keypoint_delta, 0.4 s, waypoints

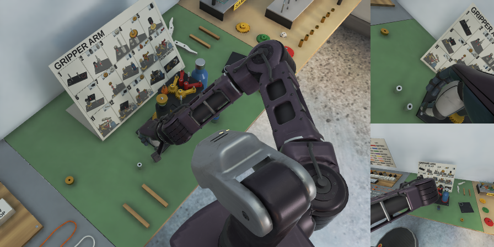R -99 911 494, 1 100 -1, -76 1 65, 21, tips 13 22 105, 20 56 105, 5 56 106, -8 34 55, -18 33 50. Base. Camera 1022, 0 85 53, 100 0 0

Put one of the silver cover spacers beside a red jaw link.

R502588500501501499494500505t500500500i500500500r500500499l500500500 B500500500
